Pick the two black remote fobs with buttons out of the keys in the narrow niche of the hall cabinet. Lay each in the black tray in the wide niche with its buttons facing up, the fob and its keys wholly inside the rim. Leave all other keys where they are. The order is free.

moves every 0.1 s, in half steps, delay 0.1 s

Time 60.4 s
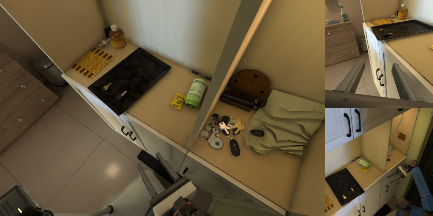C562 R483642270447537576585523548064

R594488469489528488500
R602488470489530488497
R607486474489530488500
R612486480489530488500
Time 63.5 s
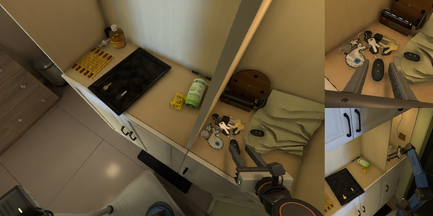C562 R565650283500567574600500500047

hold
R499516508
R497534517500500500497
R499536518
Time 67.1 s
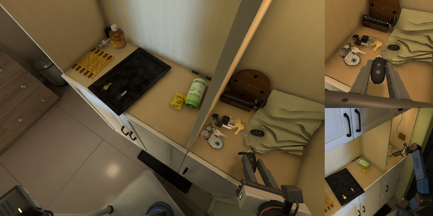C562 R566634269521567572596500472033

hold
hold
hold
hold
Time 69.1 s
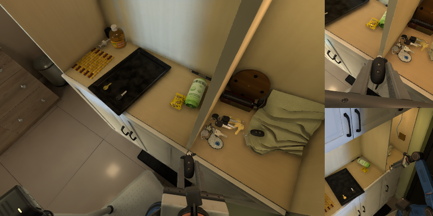C562 R512626267506573568599502489033

R450494529500494500500
R455494533500492500500
R458494533501492502500
R459496535501492502500
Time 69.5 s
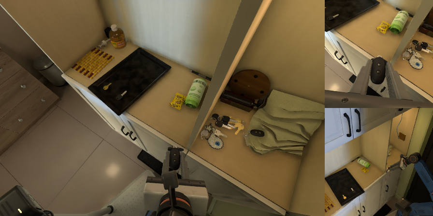C562 R503625273503573568600502493033

R460498544501492502500
R460498554501492502500
R458498558501492502500
R455498567503490500500
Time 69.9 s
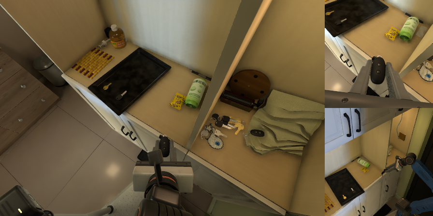C562 R495625283499573568600502498033

R452500587503488500500
R453500601503488500500
R456500606504488502500
R459500607506488501500
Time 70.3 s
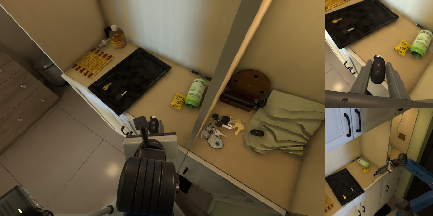C562 R486626302494573568600502506033

R462500607506488501500
R465498608504490499500
R465498608504492499500
R463496606506492501500
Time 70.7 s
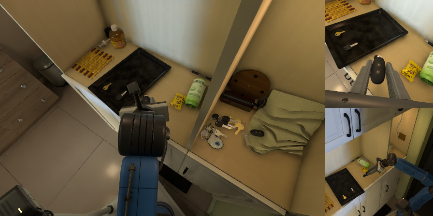C562 R478626325489571569599502514033

R463494606506492501500
R463492606504492499500
R462494604504492499500
R462494604506494501500
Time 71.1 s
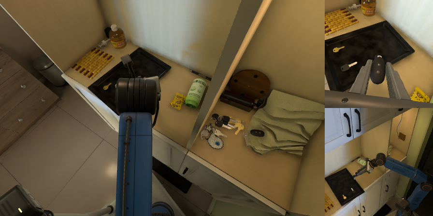C562 R470626348485570570598501520033

R462492604506494501500
R459494604504494499500
R461498603504494499500
R464504603503494500500
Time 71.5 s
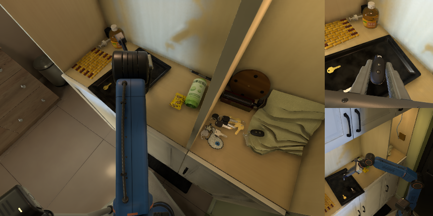C562 R462626371482568571597500524033

R467508604503494500500
R472518604503494500500
R477526601503494500500
R491540586503494500500
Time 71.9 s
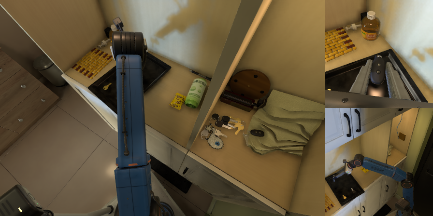C562 R456629394479568570596500529033

R509554563503494500500
R528548514
R537530458500498500500
R537518426500498500504
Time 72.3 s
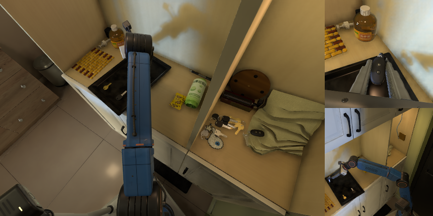C562 R459640404476567570595500532033

R534526428
R528536443
R521540455
R515540467
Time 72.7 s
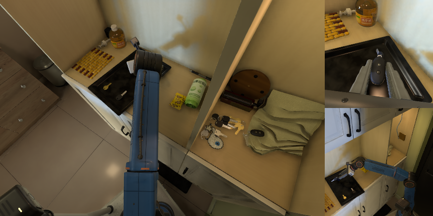C562 R466647390475567570594500533033

R510538473
R507532480
R507526482499500498514
R505518489
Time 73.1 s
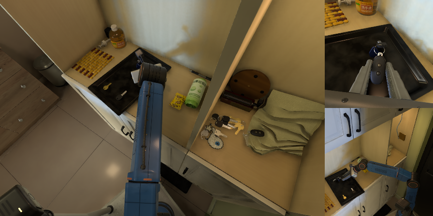C562 R469656385475567570594500533046

hold
hold
hold
hold
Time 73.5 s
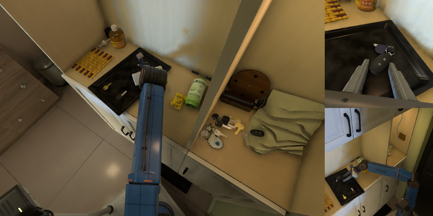C562 R469658384476567570595500533047

R499496498
hold
hold
R504470472
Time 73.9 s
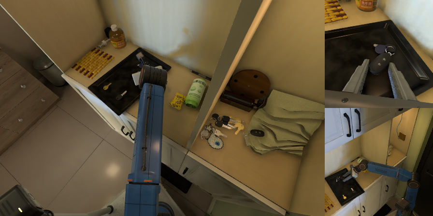C562 R469658384476567570594500533047

R509446444
R513436419500502497500
R511450410499504496500
R511458400500504493500
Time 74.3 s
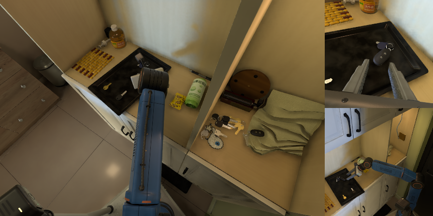C562 R471648371477567570595499532047

R512466397500504493500
R511474393499504491500
R511480393497502490493
R512486395497502490500
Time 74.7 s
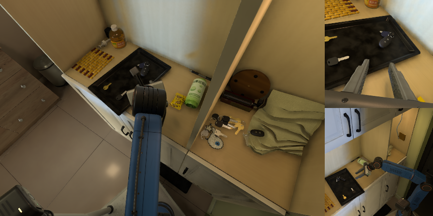C562 R474642349483568571595493529047

R514492393496502491500
R517494391496500491500
R521496393496498491493
R522500395496498491500
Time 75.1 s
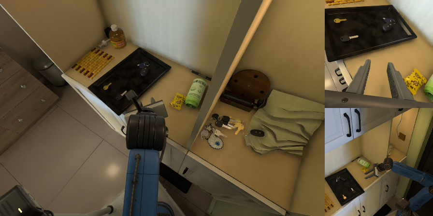C562 R478640326488571570595487529034

R525502395494496492493
R529502397494496492500
R533502399494494492495
R534500408492492493500
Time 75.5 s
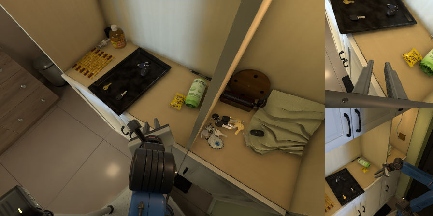C562 R484641303490573568593483532022

R537500418492494496500
R537500431492494496500
R536498441494492495500
R537498448493492498500
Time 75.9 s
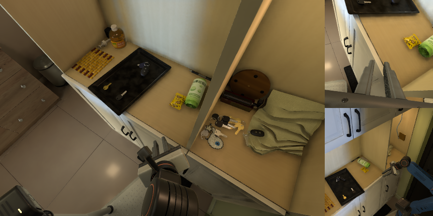C562 R493641284488576564590481539022

R537496453493494498500
R539496459493492498500
R545496463493490498500
R547496466493492498500
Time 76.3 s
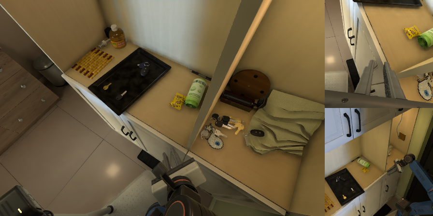C562 R501641276485578561588482544022

R558494470492490499500
R578494475490484500500
R596494489490482500500
R600498509488480501500
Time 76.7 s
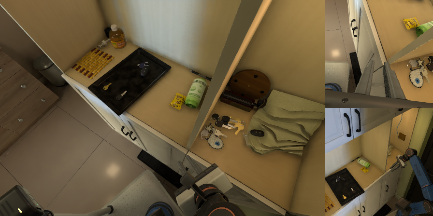C562 R515640269480581555583484554022

R600502529488480501500
R595506545488480501500
R586508554490480500500
R579514561490480500500
